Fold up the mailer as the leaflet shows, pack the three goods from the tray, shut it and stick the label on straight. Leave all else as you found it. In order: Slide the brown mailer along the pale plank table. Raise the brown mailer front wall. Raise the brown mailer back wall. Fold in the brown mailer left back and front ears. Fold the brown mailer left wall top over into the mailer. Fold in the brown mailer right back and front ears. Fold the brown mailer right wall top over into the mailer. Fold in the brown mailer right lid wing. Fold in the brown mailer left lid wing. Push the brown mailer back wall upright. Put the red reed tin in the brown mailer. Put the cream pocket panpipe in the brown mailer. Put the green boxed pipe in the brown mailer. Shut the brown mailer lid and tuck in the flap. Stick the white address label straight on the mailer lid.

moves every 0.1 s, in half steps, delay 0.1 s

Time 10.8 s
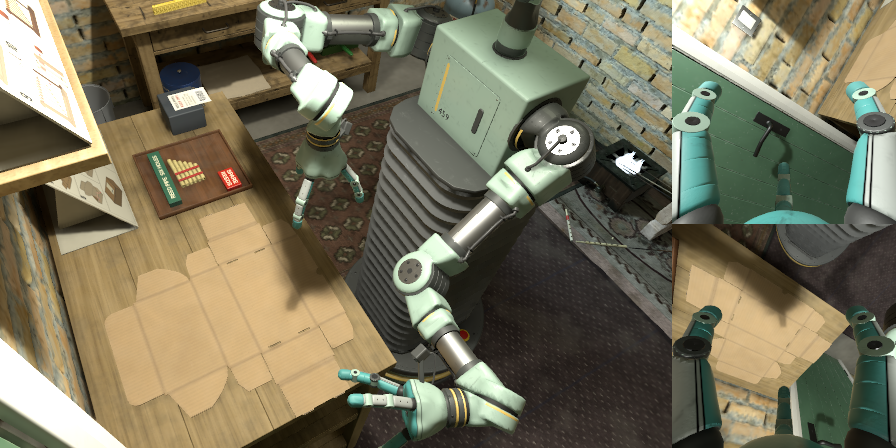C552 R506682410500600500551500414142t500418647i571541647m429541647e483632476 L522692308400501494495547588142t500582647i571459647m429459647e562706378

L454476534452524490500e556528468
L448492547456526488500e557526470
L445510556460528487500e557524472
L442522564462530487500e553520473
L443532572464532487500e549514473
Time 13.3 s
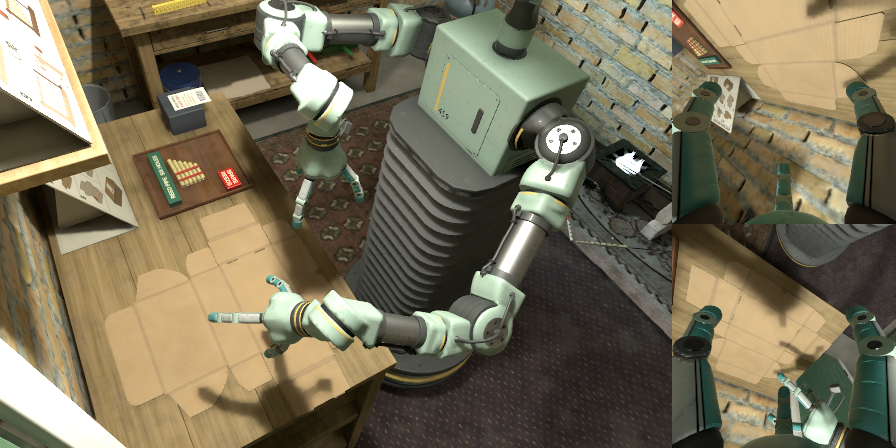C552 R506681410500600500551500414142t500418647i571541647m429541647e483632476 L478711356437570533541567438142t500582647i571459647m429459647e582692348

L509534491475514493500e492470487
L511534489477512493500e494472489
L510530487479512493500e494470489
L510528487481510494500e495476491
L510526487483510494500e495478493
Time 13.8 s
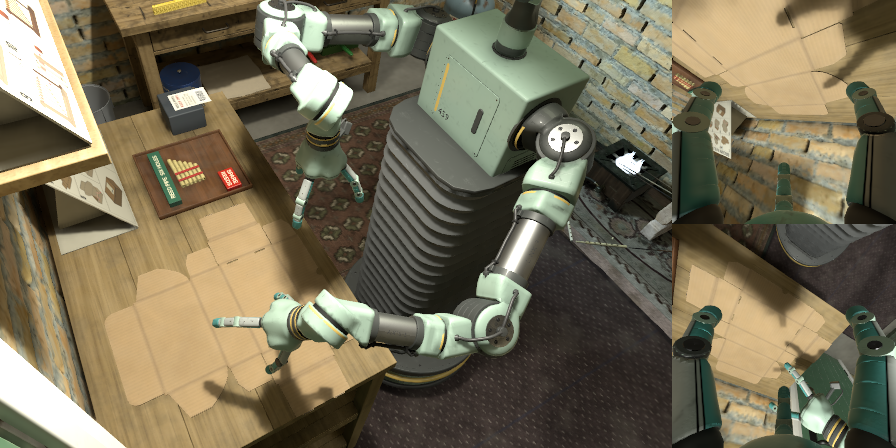C552 R506681410500600500551500414142t500418647i571541647m429541647e483632476 L480719353444579526537552423142t500582647i571459647m429459647e582687345

L512524486485508496500e495484495
L510520487487508496500e495482495
L511516489489506495500e496484497
L509516491489506495500e494484497
L507512493e494488499
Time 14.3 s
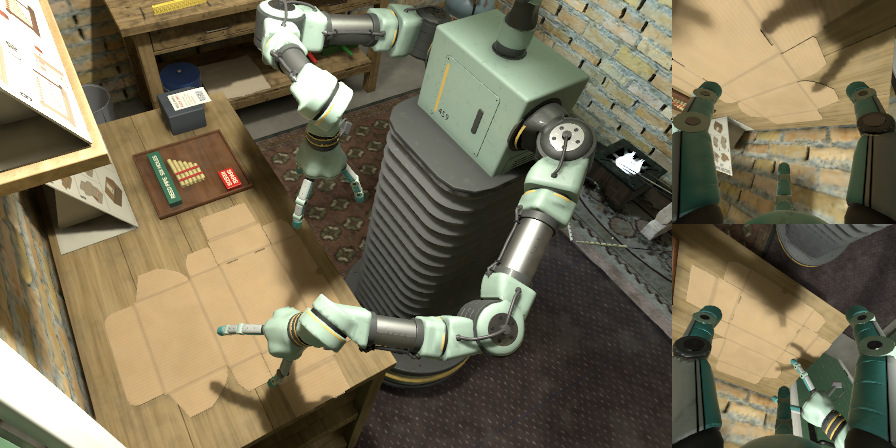C552 R506682410500600500551500414142t500418647i571541647m429541647e483632476 L482724349448583521534542416142t500582647i571459647m429459647e583683343

L505508495494502499500e494490499
L506506497
hold
hold
hold
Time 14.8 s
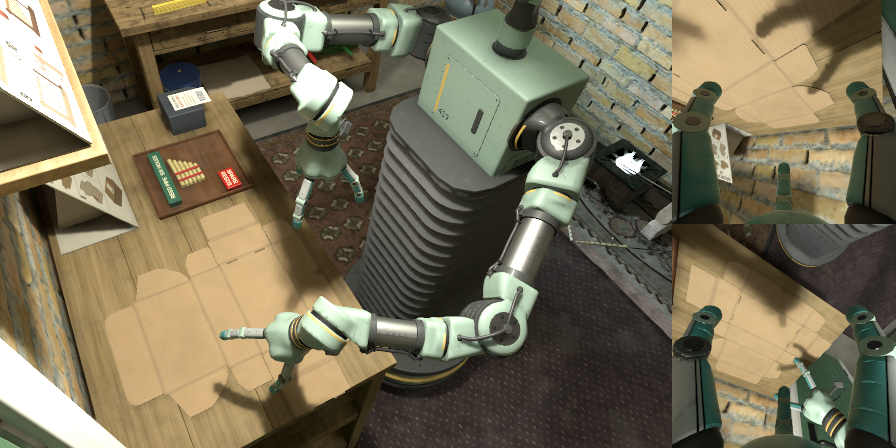C552 R506682410500600500551500414142t500418647i571541647m429541647e483632476 L483725347450585518533538414142t500582647i571459647m429459647e583682342

L501500504
hold
hold
L501500506
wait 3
R473526510494500501500t500505500i496498500m504498500 L501508504t500495500i496503500m504503500
R444552517486498504500t500512500i490494500m510494500 L501514504t500488500i490506500m511506500
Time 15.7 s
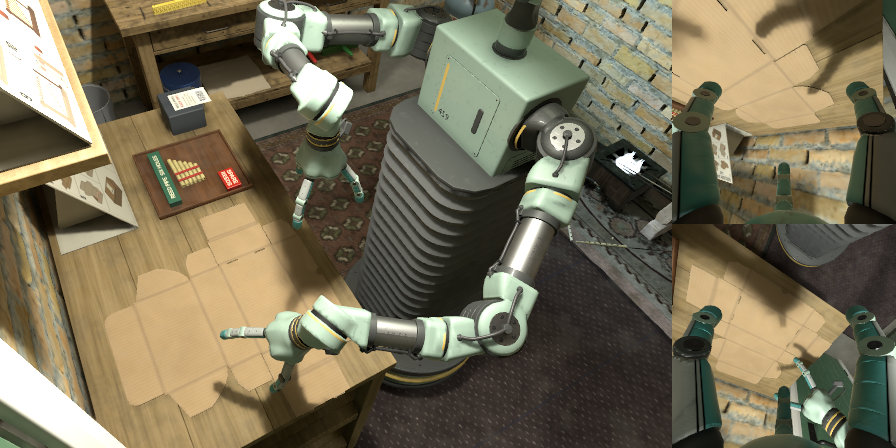C552 R506682410500600500551500414142t500418647i571541647m429541647e483632476 L483725348450585518533538414142t500582647i571459647m429459647e583682342

R414578523480498505500t500511500i490494500m510494500 L499522504t500488500i490506500m510506500
R401590527476496505500t500509499i491495499m509495499 L497524504t500491500i490505500m509505500
R393596528474496505500t500506500i491495500m509495500 L497526504t500494500i490505500m509505500
R393598528474496505500t500505500i496498500m504498500 L498528502t500495500i496502500m504502500
R392598526473498508500t500506500i496498500m504498500 L500528502t500495500i497502500m503502500
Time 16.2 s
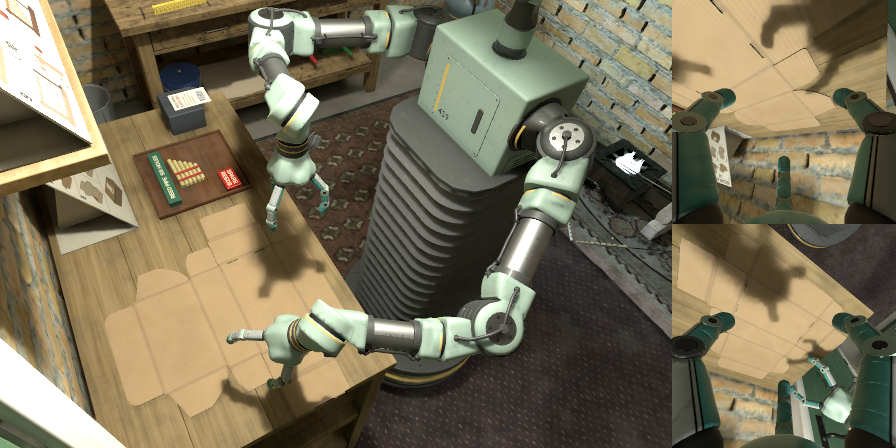C552 R489697413498599487553490416116t500433647i557533647m443533647e477645490 L482729348450585518533538414116t500567647i557467647m443467647e583684343

R392598526473498508500t500501500i499499500m501499500 L500528502t500499500
R393600528473498508500t500502501i489493500m511493500 L498526502t500498501i489506500m511506500
R391600528475498507500t500499500i498499500m502499500 L498528502t500500499i498501500m502501500
R391600528475498507500t500501500i498499500m502499500 L498528502t500498500
R390600526475498507500t500503500i503502500m497502500 L498528502t500489500i490506500m510506500
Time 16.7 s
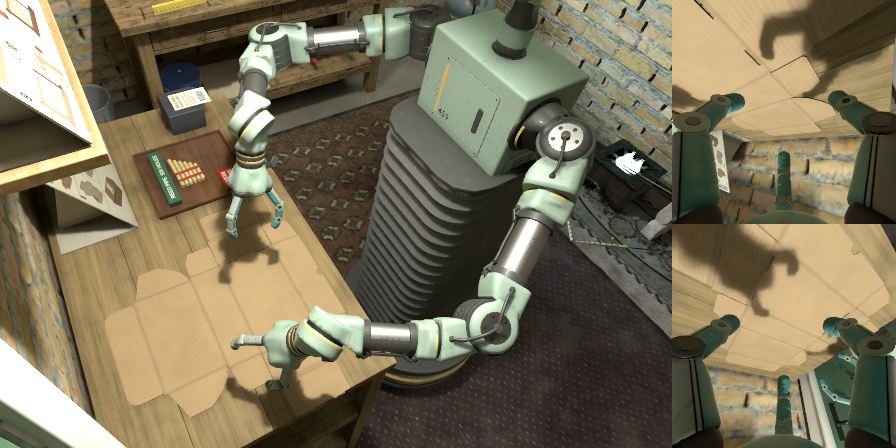C552 R465717418495595468556476420101t500437647i549528647m451528647e475664507 L482735348450585518533538414101t500563647i549472647m451472647e582687345

R392600526473498508500t500503500 L498526500t500497500i501499500m499499500
R396596524475498507500 L498526500
R412582522479498507500 L498522500
R434560517482498504500 L500518500
R463536509 Lt500501500
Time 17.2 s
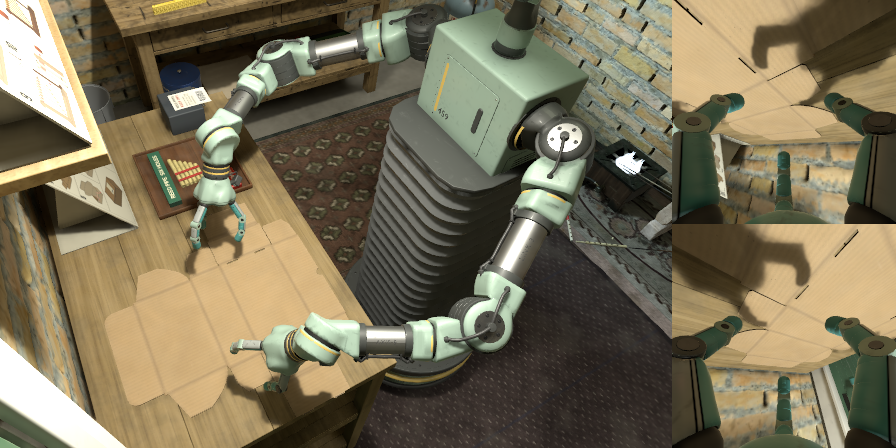C552 R442738422492587452558465427103t500440647i551530647m449530647e479679514 L481741348450585518533538414101t500559647i550470647m449470647e581690347

R484516504494500503500
L504502501
hold
hold
hold
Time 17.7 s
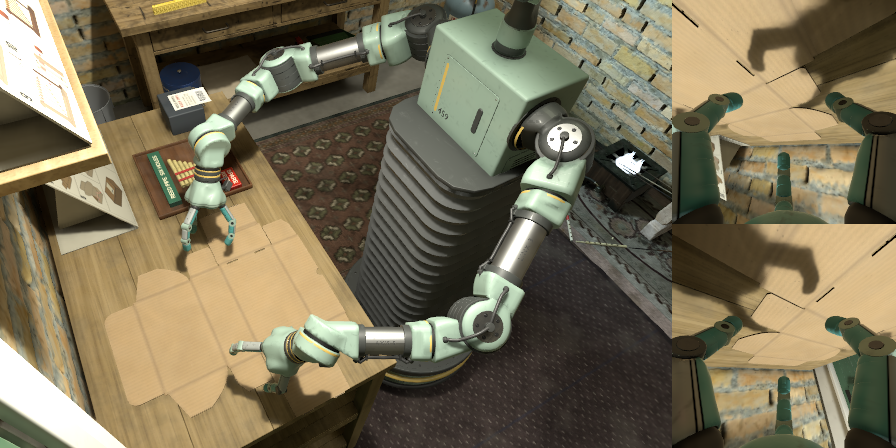C552 R437742423491585448559462429103t500440647i551530647m449530647e480683513 L481742348450585518533538414103t500560647i551470647m448470647e581690347

hold
hold
R506500499 L502500500
hold
hold
L502502500
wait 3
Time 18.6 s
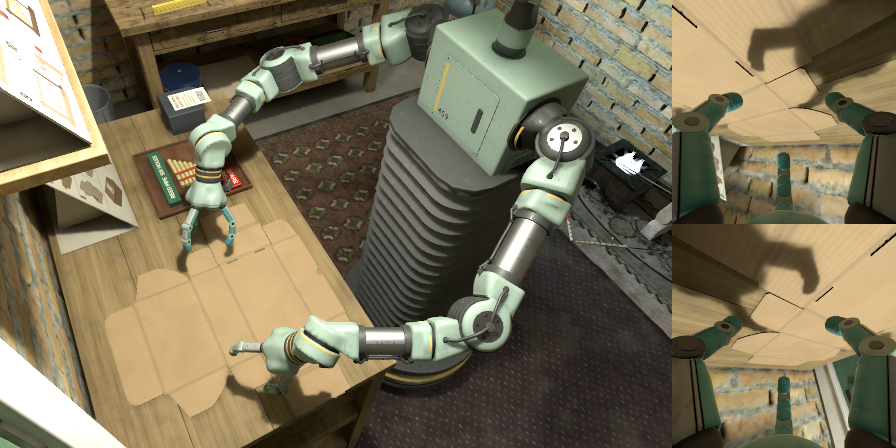C552 R438742423491585448559462429103t500440647i551530647m449530647e480683513 L481742347450585518533538414103t500560647i551470647m448470647e581690347

R510532499 L505532507
R518558496 L508558513
R526568495 L511566519
R525550493 L509550523498502500500
R529528492 L510528527
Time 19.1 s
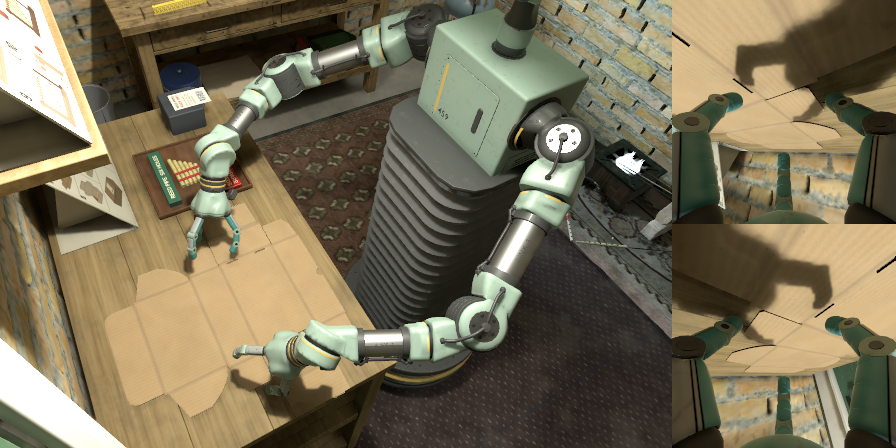C552 R440751422491585448559462429103t500440647i551530647m449530647e482687512 L482751349450585518533538414103t500560647i551470647m448470647e581694349

R533510494500500500500 L512512533
R543506503501500496500 L525508535502500498500
R548506514503500494500 L537508534505500495500
R560506526505500491500 L553506537507500491500
R571506537505500489500 L570506541509500489500
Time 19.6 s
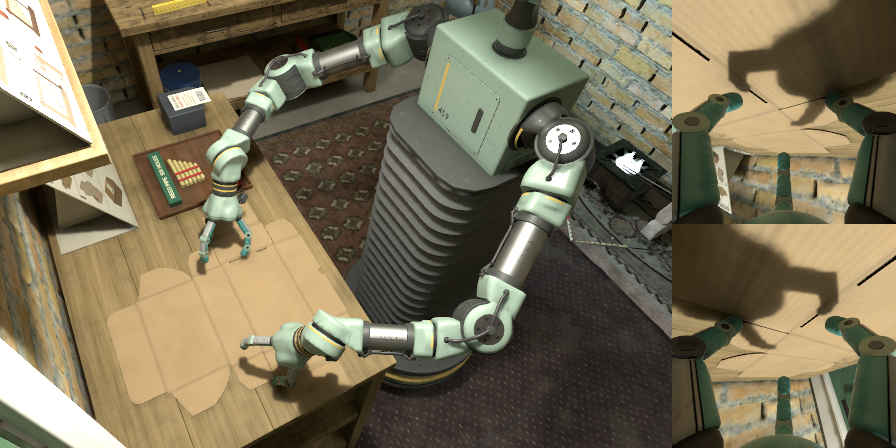C552 R447752422491585448559463429103t500441647i551530647m449530647e483689514 L485752356451585518533537413103t500559647i551470647m448470647e584696349

R580504544506502485500t500500499 L581506546508500487500
R585504547506502485500 L585506547510500487500t500502500
R585504547508500485500 L585506547510500487500
R583504548508500485500t500498500e504490544 L585506547510500487500
R583504548508500485500e503488542 L585506547510500485500
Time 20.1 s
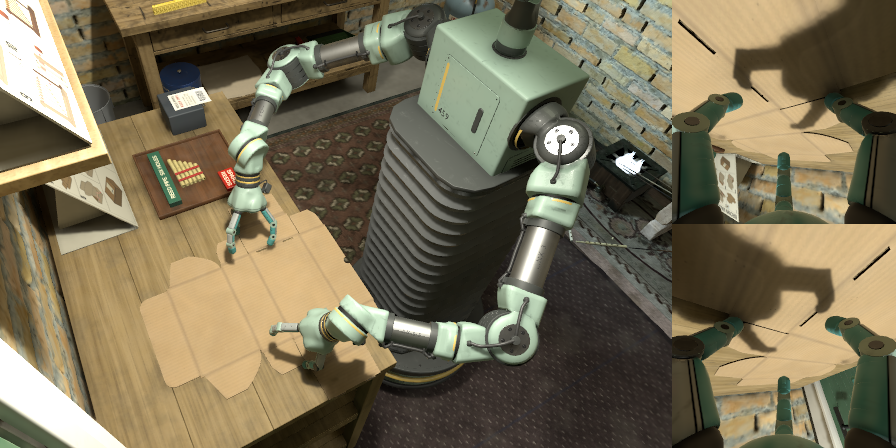C552 R464752431498588453556461426102t500441646i551530647m449530647e484689525 L501752365458588522536539415102t500559647i551470647m448470647e595697345

R581504546506500485500 L583506546510498487500t500503500
R568504540506500487500 L570506539509498489500
R552504530505500489500 L554506529507500491500
R533504518t500498501 L535506520t500503500
L519506510503500496500t500503500
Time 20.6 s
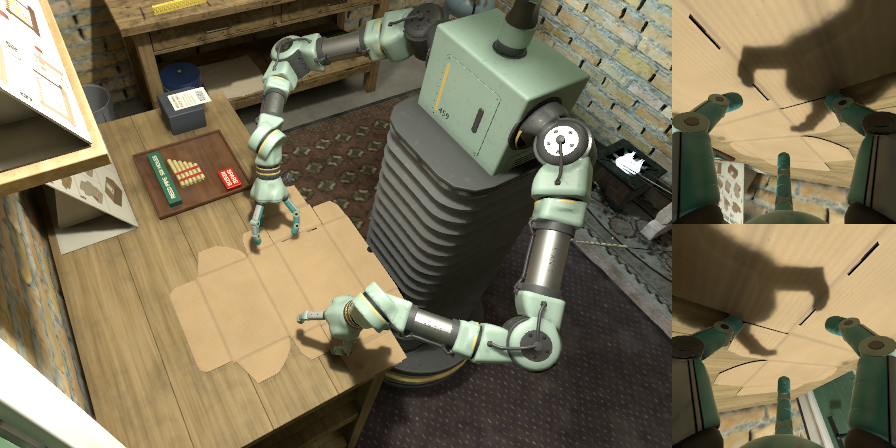C552 R478752440505590457553460425103t500441646i551530647m449530647e485687533 L515752373465590526539539417103t500559647i551470647m448470647e604696341

hold
Rt500498500
Lt500504500
Rt500497500
R499490508497500494500 L502496502499500496500
R492466519494500489500 L498478502496498488500
R494446543487500477500 L485476522490496473500t500503499
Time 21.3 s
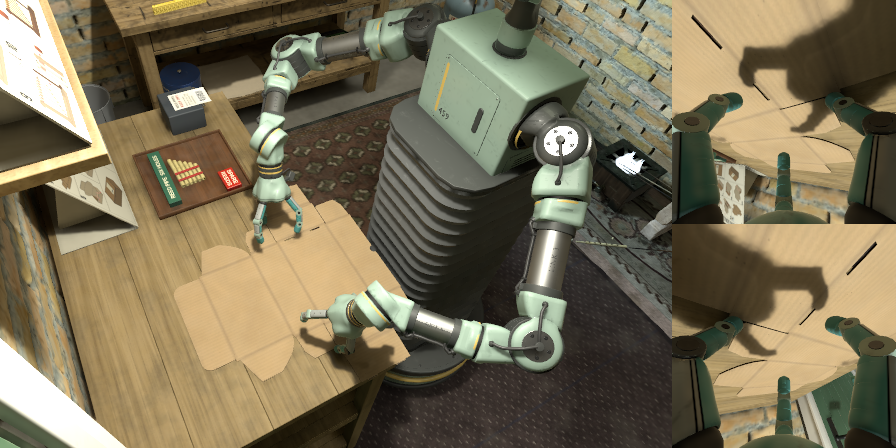C552 R479752440507590457552460425103t500440647i551530647m449530647e485687534 L517752374466590526540539417103t500560647i551470647m448470647e605695341

R508442574479498462500t500501500 L467490557482496456500t500499500
R533454597469496452500 L451508591475496451500t500497500
R554464602457494451500 L440518609473498463500
R575472599450496456500t500501500 L433520620473498477500
R597476596444498461500 L430522630476500485500
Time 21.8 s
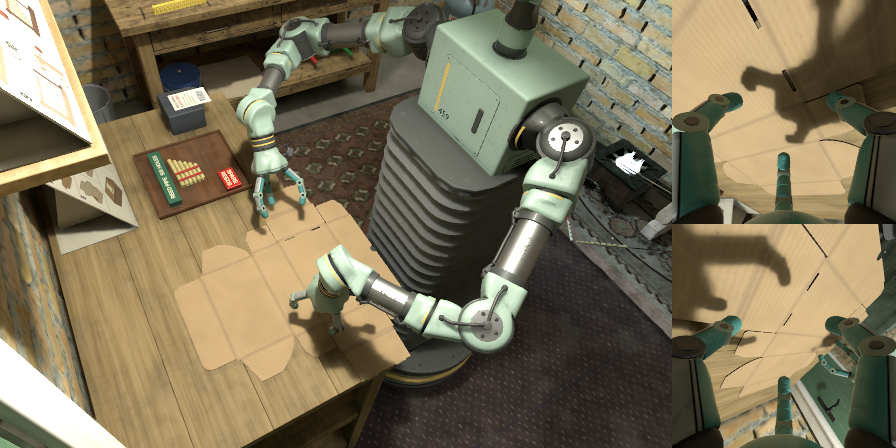C552 R483741455530577444540436434104t500439647i551530647m449530647e491683552 L510751386491599515549517415104t500560647i551470647m448470647e579690348

R611486590441500465500 L434518626481500490500
R616500586439500466500 L443514606485500492500
R611522574439500468500 L461516572489500495500
R601544563441500467500 L479524539
R581562546448502470500 L494530513
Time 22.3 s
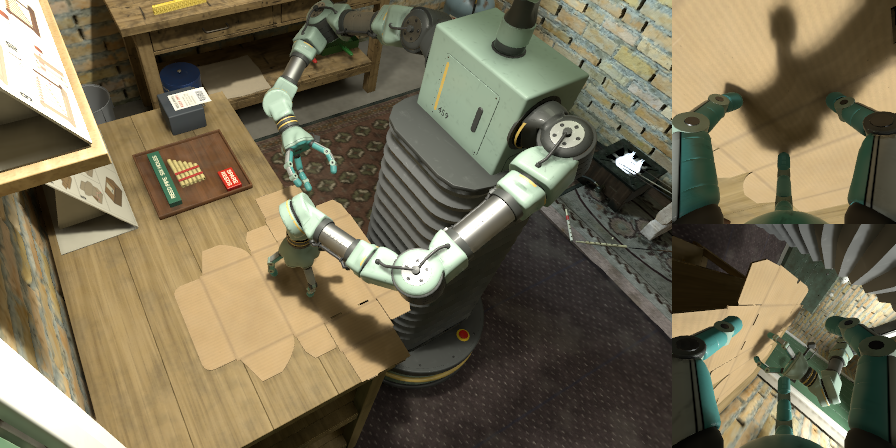C552 R505738474547537420519407468103t500440647i551530647m449530647e509684574 L496754410500600501550501414103t500560647i551470647m448470647e554689370

R558570527459502477500 L500530502
R545560492472500486500 L504524499
R546538448 Lm499499500
R553518412
R559506396 Li500499500
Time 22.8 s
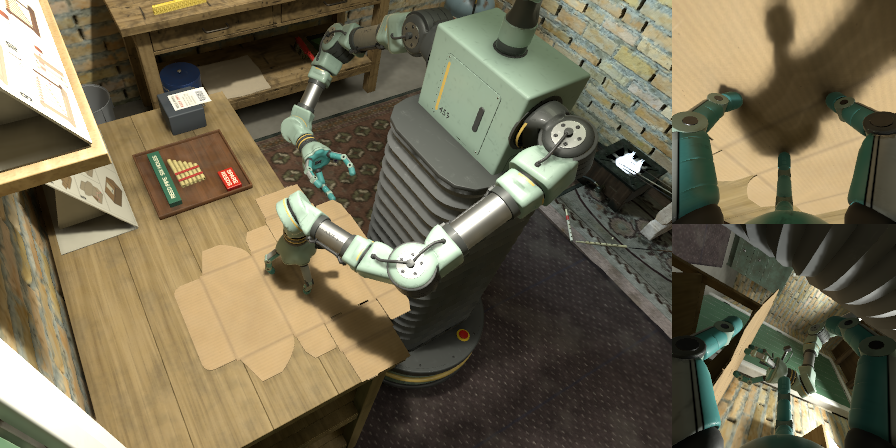C552 R518749477550505414503400495103t500440647i551530647m449530647e518700571 L495757412499600501550501414103t500560646i552471646m449471647e553690373

R551490411502500502500
R533464443506502503500
R513444472509502505500 Lm498498501
R496434484511500505500
R485436480511500505500t500503500 Li499498501m498497500
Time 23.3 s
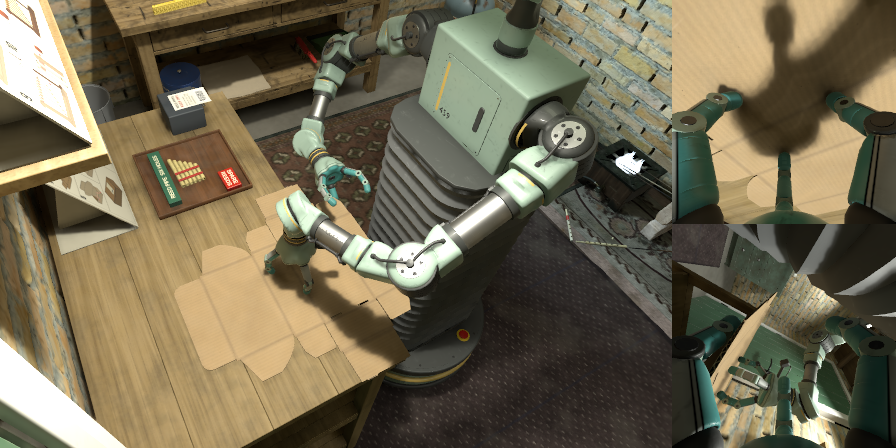C552 R527745461550508414504400493105t500437647i551530647m449530647e518704568 L495757412499600500550501414103t500560646i552471646m449471646e553690373

R477440475509500507500t500506500 Li499498502
R466446470509500509500t500508500
R457454465511500509500t500509501 Li499497502m497496500
R450464460511500509500 Li499497502
R446474457513500510500t500508501 Li499497502m497496500
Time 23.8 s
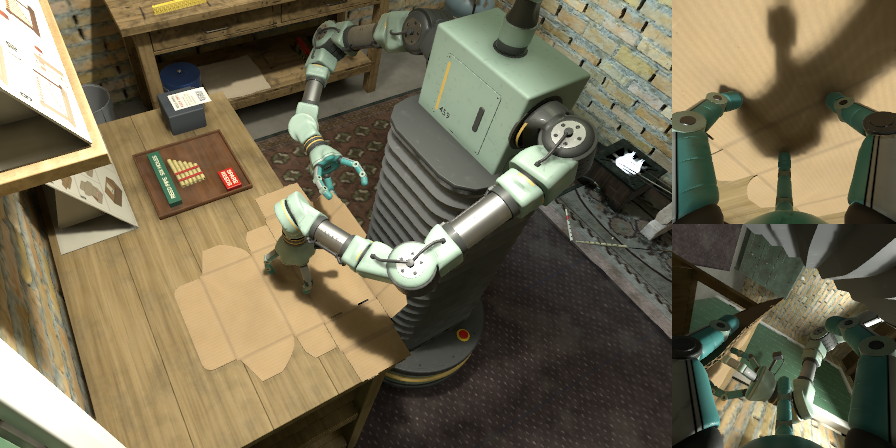C552 R522733457549518415508402484105t500437646i551530647m449530647e510695568 L495757412500600502550502414103t500560646i552471646m449471646e553690373

R446488455514500512500 Li499497503m497495501
R444498455514500512500t500508500
R446510459511500511500 Li499496502
R451518462511500509500
R458524469509500509500t500502500
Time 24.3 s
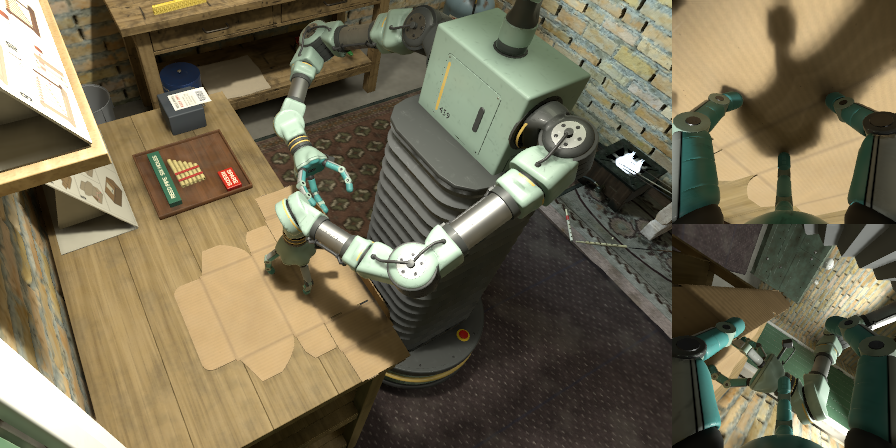C552 R512730448548529417514404474101t500444647i551530647m449530647e501692561 L495757411500600502550502414103t500560646i552470647m449471647e553690373

R467524476507500507500t500499500
R478520485505500505500t500497500
Rt500496500 Li500497500m496495500
Rt500495500
Rt500495500
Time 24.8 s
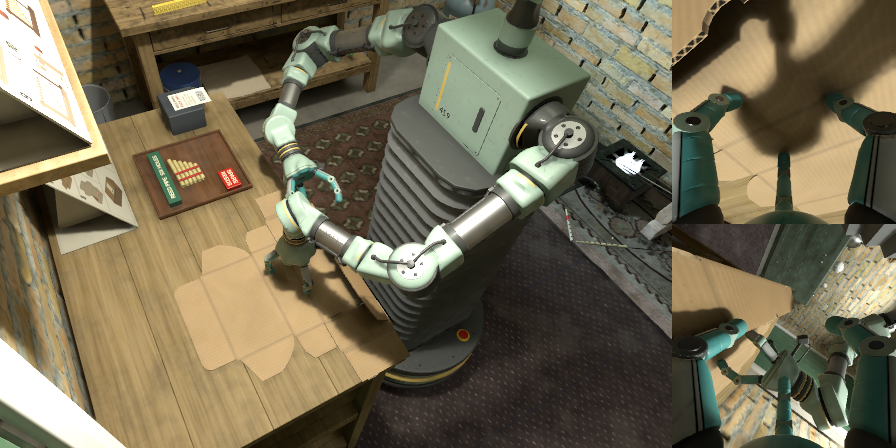C552 R506734443547535419517406469100t500445647i551530647m449530647e498693555 L495757411500600502550502414103t500560646i552470647m449470647e554690373

Rt500494500
Rt500493500
R500504502t500493500
R518490514t500492500
R538476527498500500500 Lm495495499
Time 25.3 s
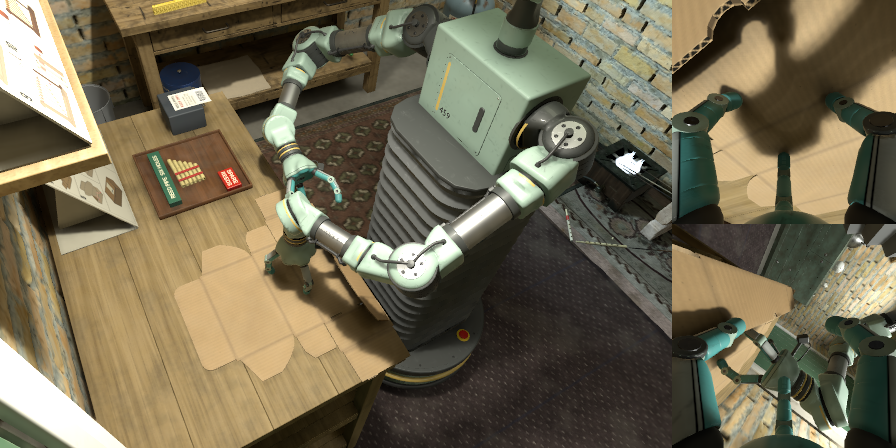C552 R506733443547535419517406469101t500443647i551530647m449530647e498693555 L495757411499600501550501414103t500559646i552470647m449470647e553690373

R557466537t500493499
R560462541t500495499
R527454539 Lt500501501i500497500
R485448536t500499500
R439460530t500501500 Lm498498500
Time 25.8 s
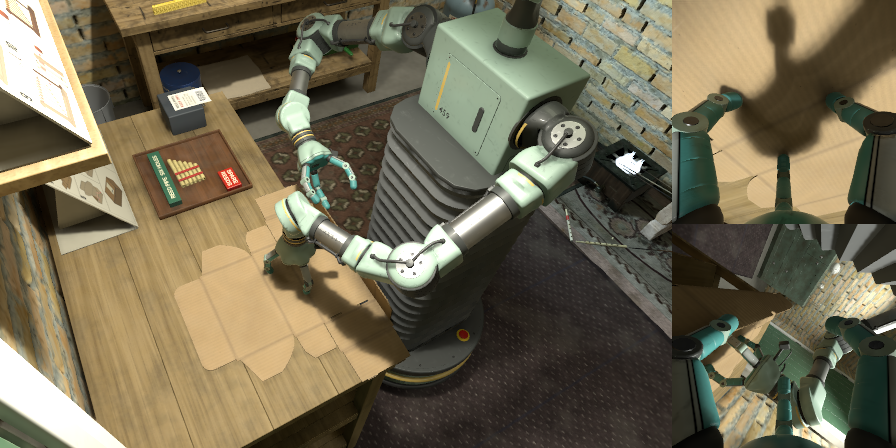C552 R515726450547534419517406470106t500435646i551530647m449530647e501687564 L495757412500600501550501413105t500560646i552470647m446468646e553690373

R411480526t500503500 L506520499
R390500520t500504501 L510504499m500499501
R377506514 L520490499m500500501
R371514501498502496500t500502500 L554484497m501500501
R371520488497502492500 L590482496t500499499i501500500m503502500
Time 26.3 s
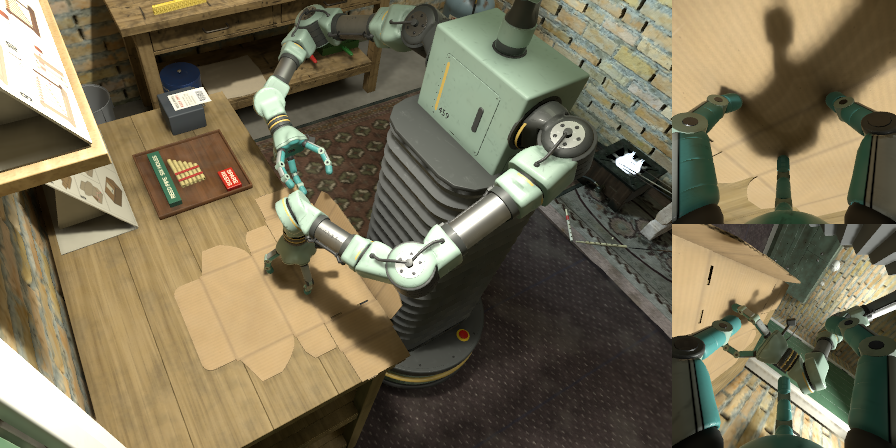C552 R496722456547534419517406470104t500439647i551530647m449530647e499683564 L496757412501600500550500413108t500561647i551468647m445467646e553690373

R376534476496504488500 L616492495i500502500m502502500
R381548469496504486500 L619506497m502502500
R401566467494504485500 L585516499i500502500
R421578468490502485500 L544520500m501501500
R448582472488502487500 L516520500
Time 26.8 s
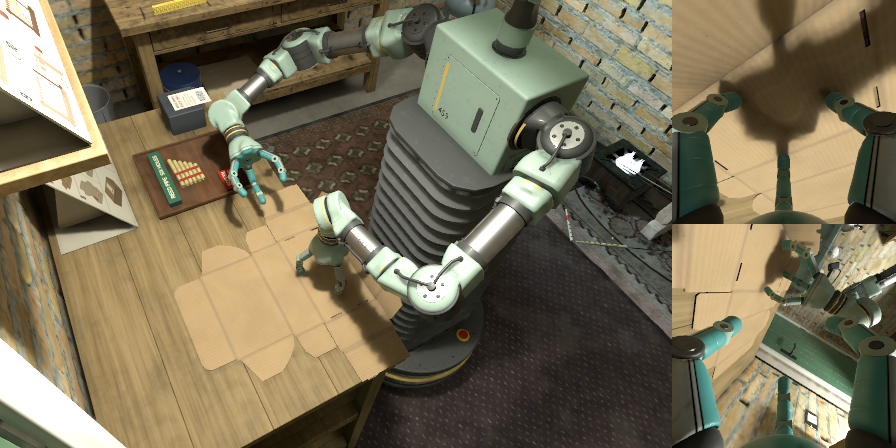C552 R469729451548527417508404473103t500440647i551530647m449530647e491691544 L516756411499600500550500414104t500560646i552469647m448469647e564690360

R469578478489502491500 L504522499
R488560483491502495500 L504520499
R497536490
L506520499i498499501
R500506498500500500500
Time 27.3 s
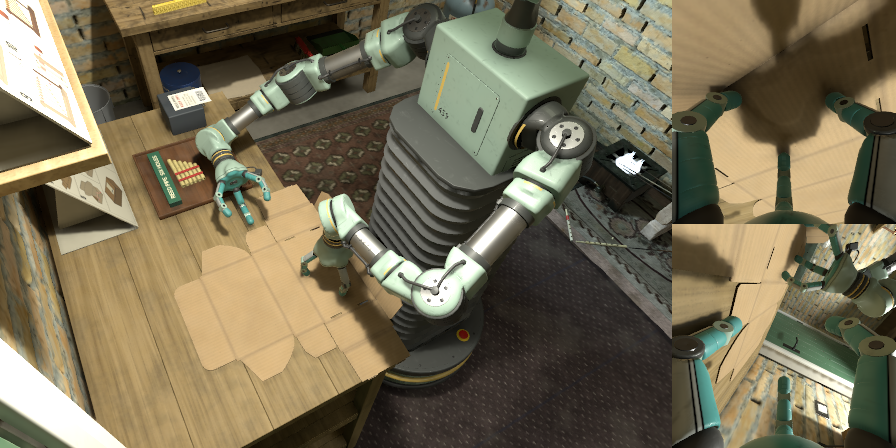C552 R462742447549518415501402480103t500440646i551530647m449530647e489699522 L517757411499600501550501414104t500559646i553470646m449470646e565692360

hold
hold
Lt500501501i498499501
Li497499501
hold
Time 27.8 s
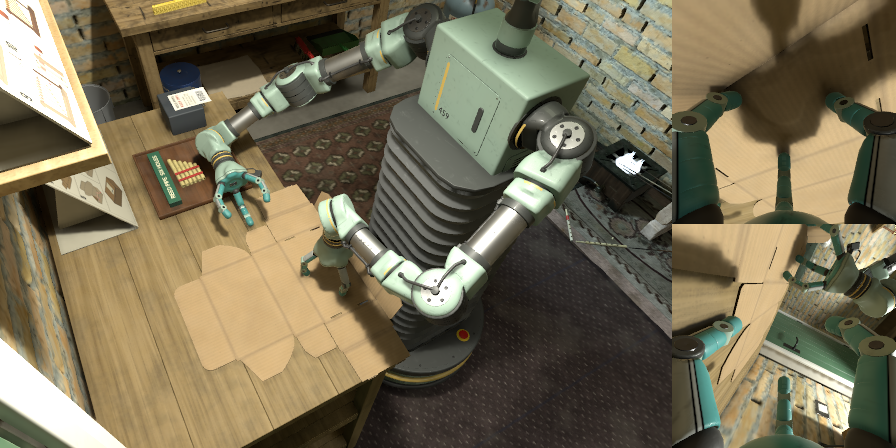C552 R462743447549517415501402481103t500440646i551530647m449530647e489699520 L517757411500600501550501413104t500560646i553471646m448471646e565692360

L506518499495500505500
L510516499490500517500m500499501e512516500
L512512500484500528500e518520498
L512512500478500535500
R510502485 L510512501482498531500t500501500i497499502m500499501
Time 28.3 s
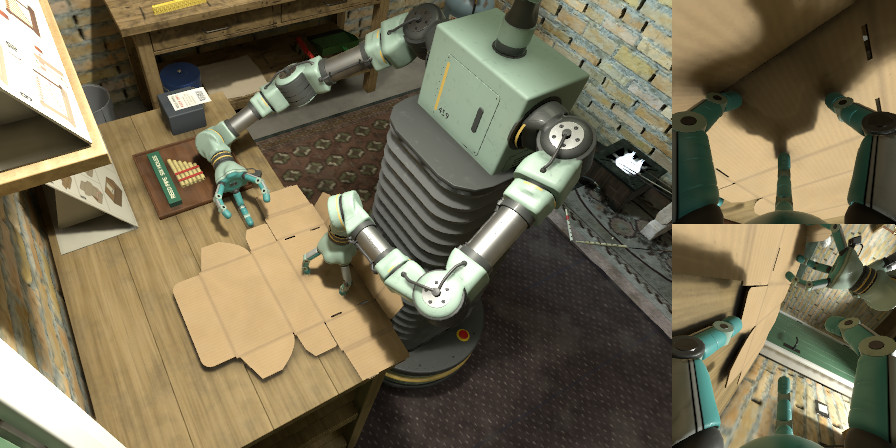C552 R462743447549517415501402481103t500440646i551530647m449530647e489699520 L517756412490599495549500413104t500559647i552470646m448470647e566693360

R523502457 L506514499488498520500i497499502
R535502429 L504516498
R541500414
R543500412 Lm500499500
R543502414
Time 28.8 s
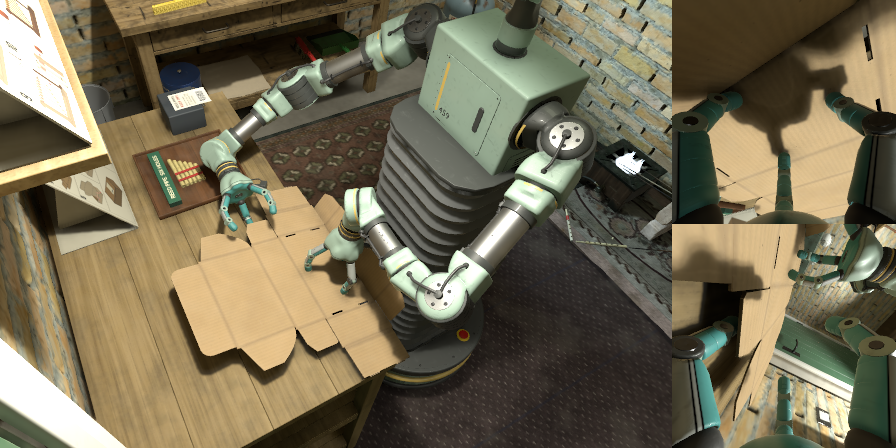C552 R467743435550518415501402480103t500440646i551530647m449530647e490701520 L518756412480597490550501413104t500560647i552470646m448470648e568694360

R541498430497500510500 L499520496498498498500m501499499
R535494459493496527500 L499520494503498490500
R530490484492492543500 L497522494508498483500
R528490498489488552500t500501500 L495524495511500478500i497498502
R531490506487486558500 L497526494511500476500t500501499
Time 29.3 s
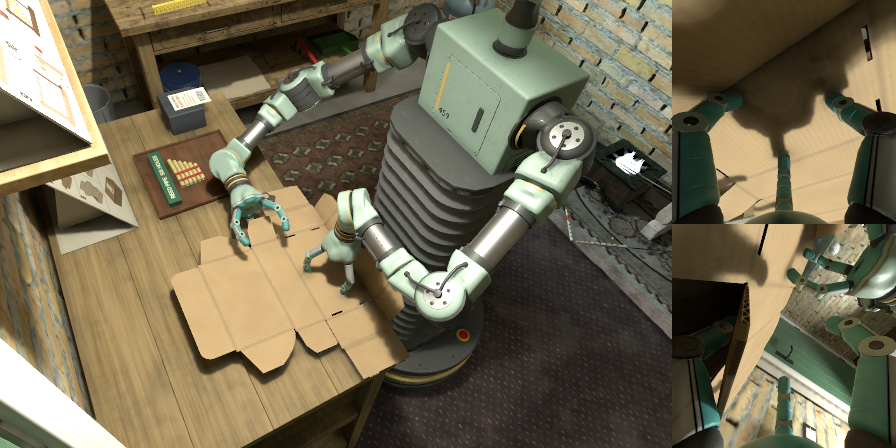C552 R475742425549523416518403484104t500439646i551530647m449530647e492703520 L518756412487599493550501413104t500560647i552470647m448470646e567693360

R534490510486482562500 L497526494511500478500i497498501
R538490513484478567500t500505501 L499526494508500481500
R538490515485476571500t500508501
R539492517485476569500t500510501 Li497498500m502499502
R535496518484476567500t500512501 Lt500500501
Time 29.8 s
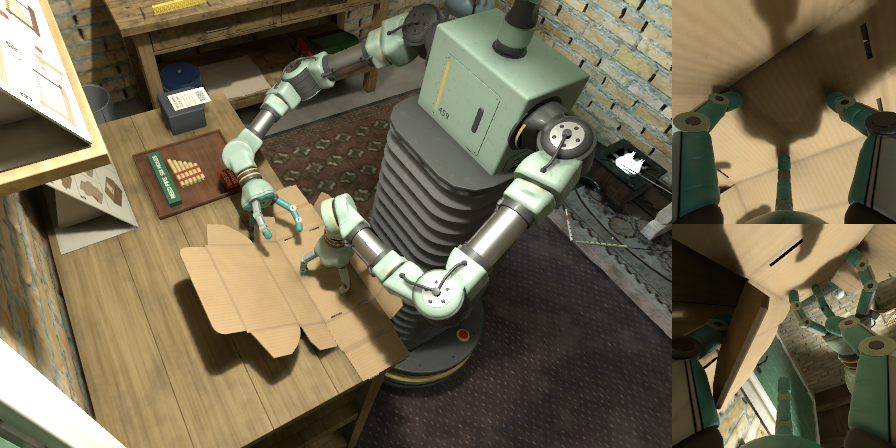C552 R483741428547536419562421501108t500434646i551530647m449530647e492701530 L517757411498600500550501413105t500561646i552470648m448470645e566692360

R535502518486476562500t500512501 L506522499
R533506518486478560500t500512501 Li497498500
R537510517488482562500t500511501 Lm502499502
R540512515493492568500t500511501 Lt500499500
R541510509496500565500 Li496499500m502498502
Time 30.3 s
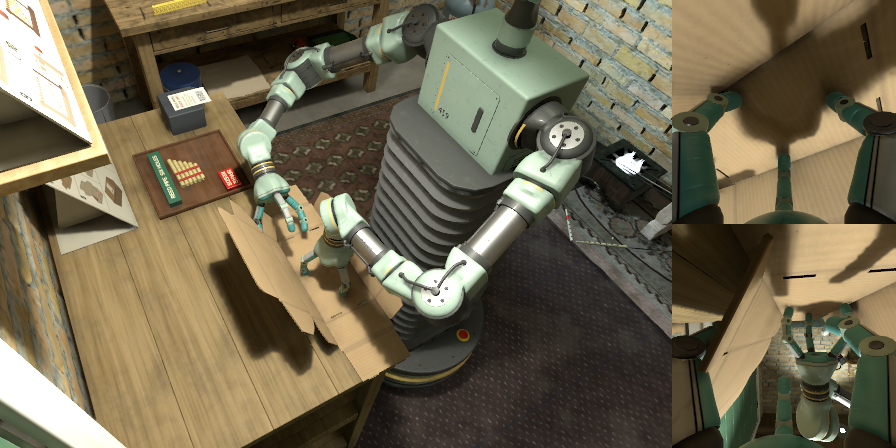C552 R489743432540547421589458519103t500440647i551530647m449530647e494699539 L517757411498600500550501413104t500560647i552470647m448470646e565692360

R539508505499504557500t500508500e497468539
R534508502502506548500
R533508502504508544500t500505500
R530508500505508542500t500503500
R528506498505508538500t500502500 Lt500499501
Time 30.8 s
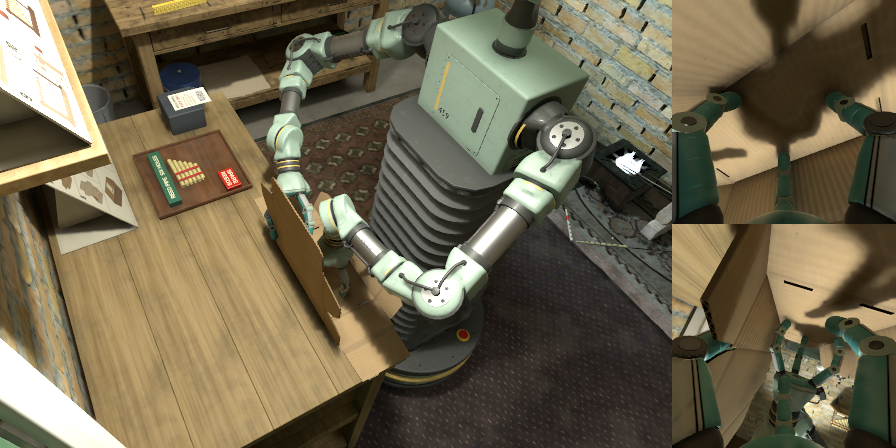C552 R494745434516559421599495516101t500444647i551530647m449530647e494694547 L517757411499600500550501413104t500560646i553470646m448470647e565692360

R519504493504506528500t500502500 Li495499501
R513508492t500502500
R509512491t500502500 Lt500500499
R507518491 Li494498501
R507520493 Lm501497501
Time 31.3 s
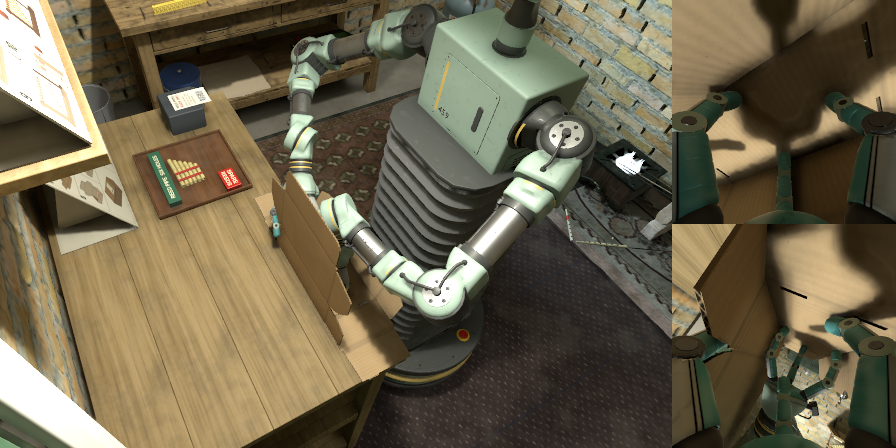C552 R496747434505560420599507511102t500441646i551530647m449530647e497698549 L517757411498600500550501413103t500560647i553470646m448471647e566692360

R507520493t500503501
R509518495i504500500
R509518493t500503501 Lm502496501
Ri507501500 Lt500500501
R507516493i509501500
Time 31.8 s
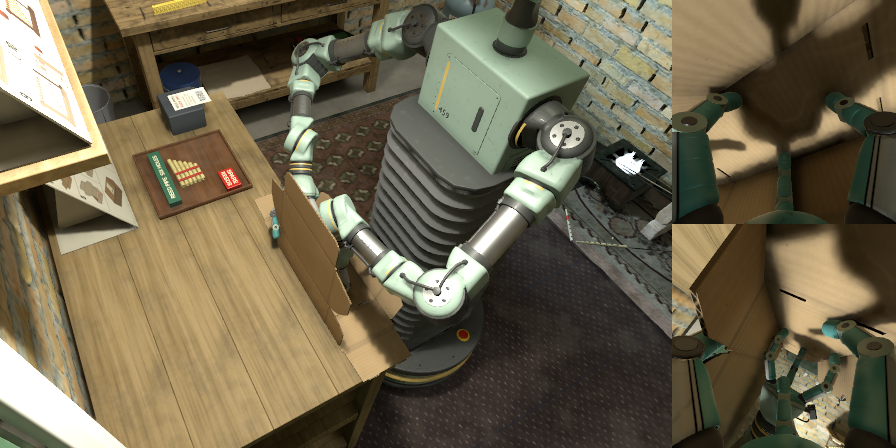C552 R496748434504561421599509512101t500439646i546529647m449530647e498698549 L517757411499600501550501413104t500560646i552470646m448471647e566692360

Rt500505501i510501500 Li494498502
Ri511501500 Lm502496500
Ri512501500
Ri513501499 Lt500499500i494500501
Ri514501499 L504504499t500496500i495502500m504501500
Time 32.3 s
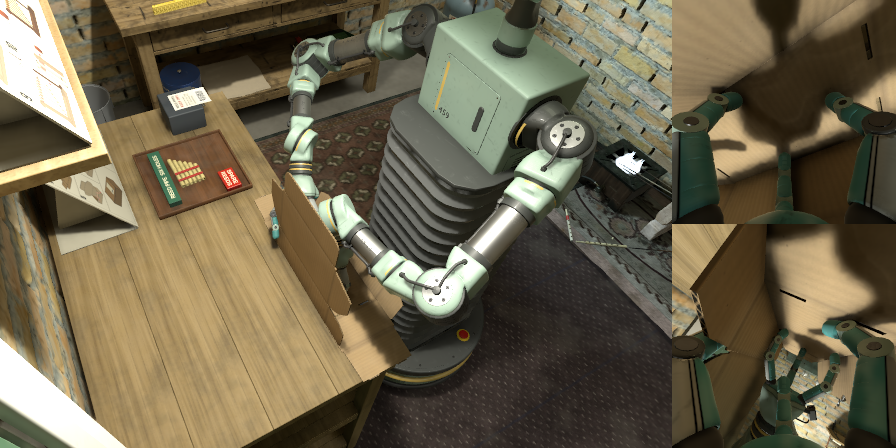C552 R496748434504561421599508512101t500439647i546530647m449530647e498698548 L517757411500600501550501413103t500559647i552470647m448471647e565692360

Rt500505501i515501499 L504482498i496502500
Ri516501499 L506460483503516506500t500496500
Rt500505500i517501498 L510442466506538513500i498502500m504502500
Rt500504500i518500499 L519442445511556519500
Ri519500498 L529450432513562521500t500497500i492505500m507505500
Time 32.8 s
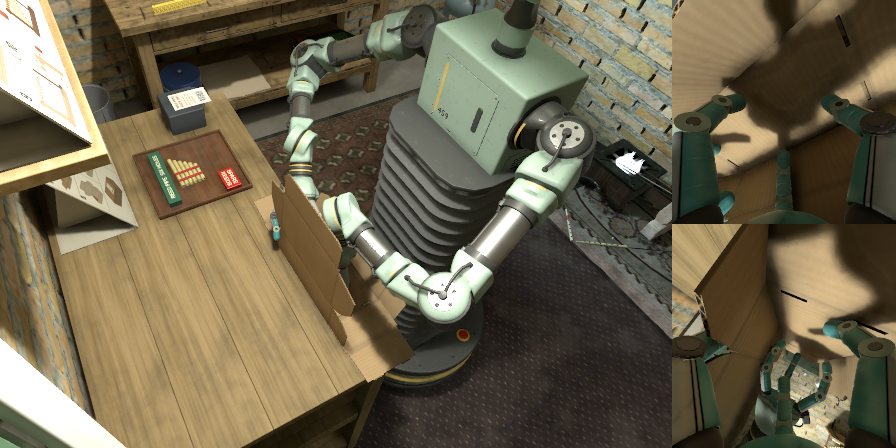C552 R496748433505561421599508513100t500441647i547531647m449530647e498699548 L518750408496600503538504408094t500555647i548472647m453472647e567689356

Ri519500498 L545456409517554524500t500487499i480511498m519511498e624494417
Rt500503500i520500498 L558458390522544527500t500502500i501500500m499500500e660494413
Ri521500498 L569462376526536529500t500503500i507496500m494496500
Rt500502500 L572470374526534531500t500506500
Ri522500497 L568484384522538533500
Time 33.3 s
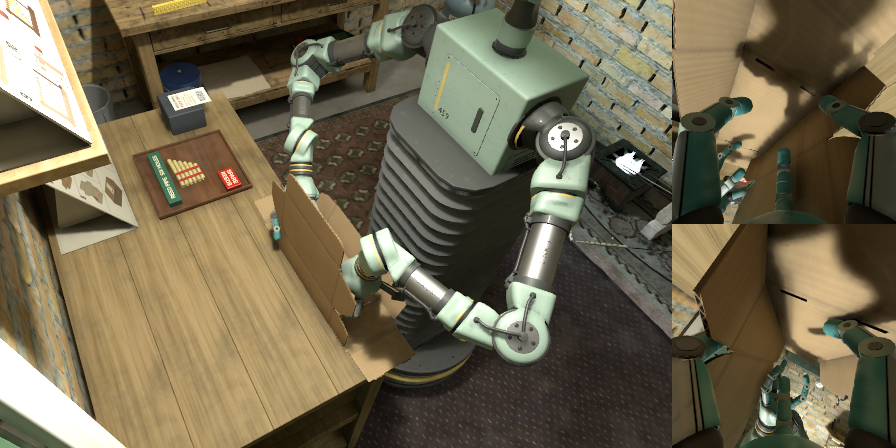C552 R497748433505561421599508513100t500441647i548530647m449530647e498699548 L528740387481596521501522402087t500553647i544475647m456475647e595687339

Ri523500497 L562496399517546538500
Ri523501497 L554506416513552541500
Ri524501497 L547510429510556543500
Rt500502501 L530516448508554543500
Ri525501496 L508522467505552542500
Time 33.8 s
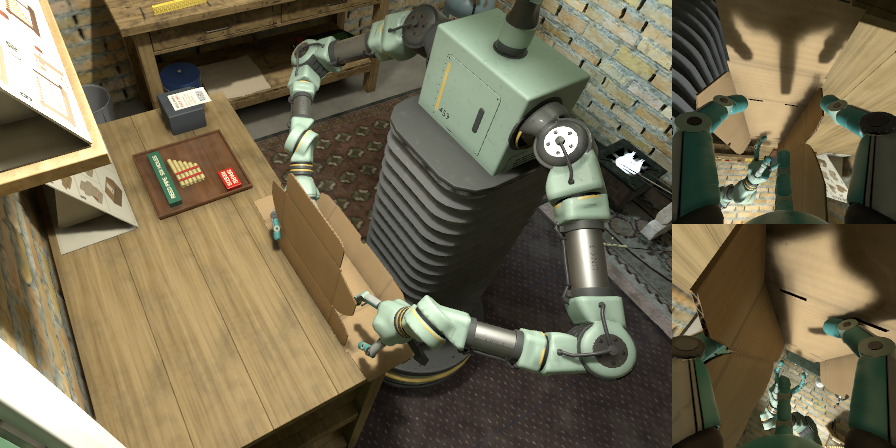C552 R497747433505561421599508512101t500441646i549530647m449530647e498699548 L540740369467585542461528412091t500554647i547473647m454473647e627684334

Ri526501496 L474528487501544536500
L444530503498536529500
Ri527502495 L443526509496522519500
hold
Rt500504500i528502495
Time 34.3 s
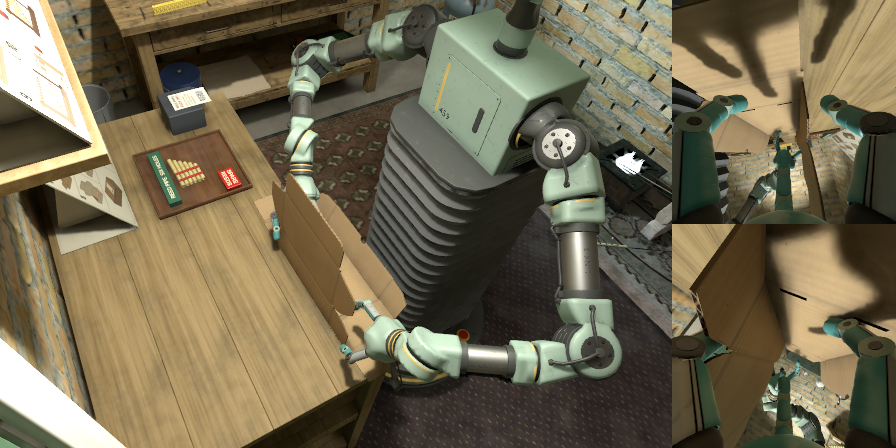C552 R497747433505560421599508512102t500440647i549530647m449530647e498699548 L533744367462576552433517427091t500554647i547473647m454473647e626690337

hold
Ri529502495 L502502502500500500500
Ri529502494
hold
Ri530503494
hold
Ri531503494 L500502500
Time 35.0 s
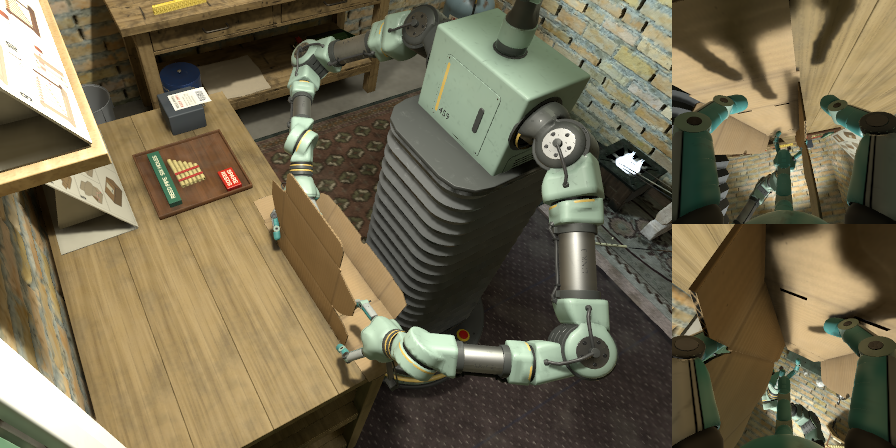C552 R497747432505560420599508512102t500441646i550529647m449530647e498698548 L532745367462576552433516428091t500554647i547473647m454473647e625691337

hold
Ri531503493
Ri532503493 L500502500
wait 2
Ri533503493 L501504526493506505500
Rt500502500i533503492 L504508548485512508500
L524512557479518511500
Ri534504492 L543512551477522511500
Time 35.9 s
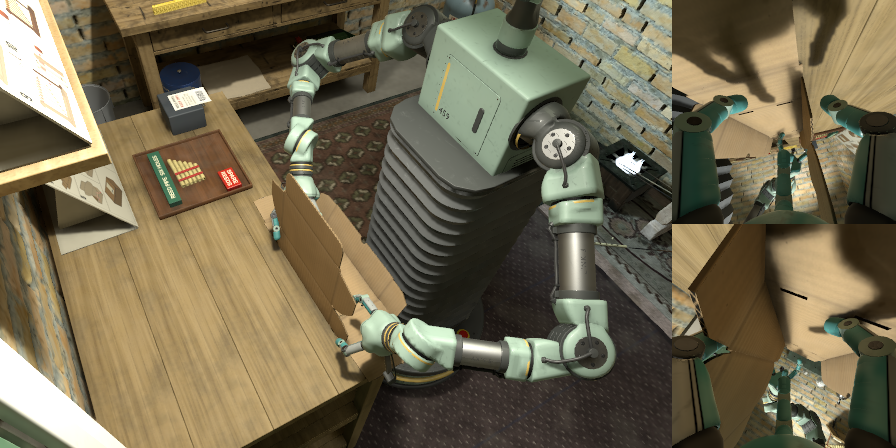C552 R497747432505560420599508512102t500440646i550529647m449530647e498698548 L532745371462578550430510430091t500554647i547473647m454473647e624692337

L554510545479522509500
Rt500503501 L548508546481522507500
L533506554484518504500
Ri534504492 L514506563488512504500
Rt500501500i533504491 L491504574494508501500t500498500
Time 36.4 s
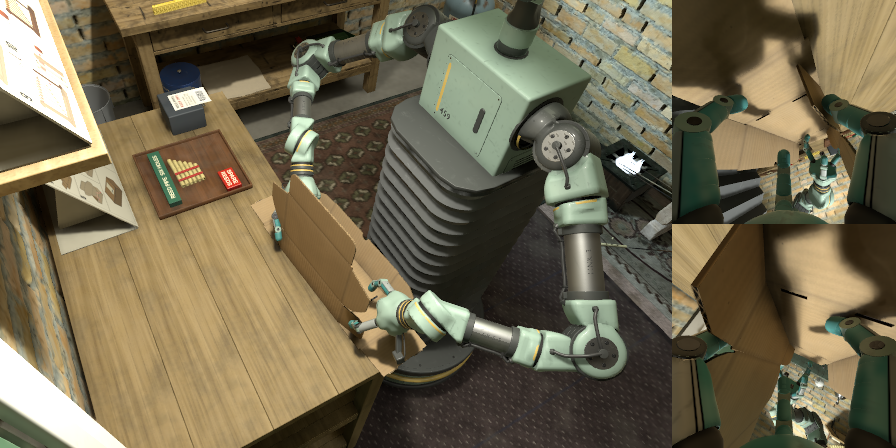C552 R498747432506561421599508513102t500442647i552530647m449530647e497698548 L541747381464583543420496441092t500555647i547473647m454473647e630692338

L472504578498504500500
Rt500499500 L452502577500498500500t500497500
Ri530504493 L437502575500492500500t500496500
L430502566500492498500t500494500
Rt500506501i528504495 L433498545500492498500t500493500
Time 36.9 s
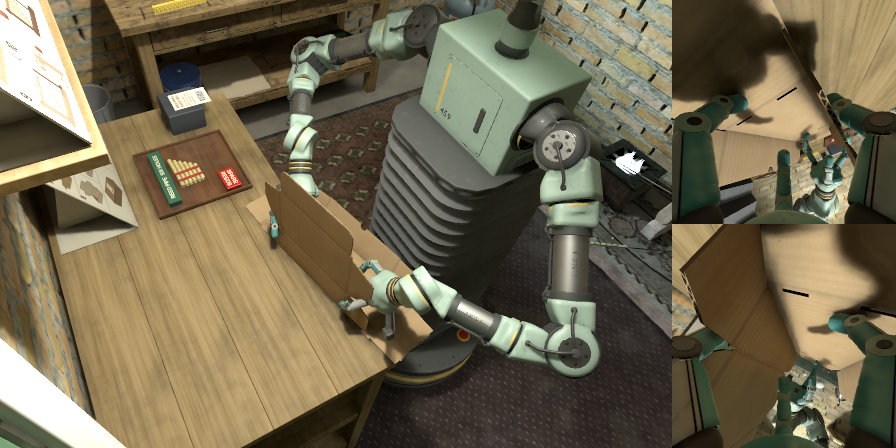C552 R496746433505562422599507512108t500436646i555529644m449530647e497697548 L534748394461582541422495437094t500558646i546473646m454473647e622698341

Ri528506495 L450496535498498496500t500491501
Rt500509501i528507495 L475498525t500490501
Rt500510501i528507495 L520498497494514497500t500489501i502498501
Rt500512502i527508496 L562500466491522495500t500488500e545464474
Rt500512502i525510497 L589500426491522493500t500489500i503499501
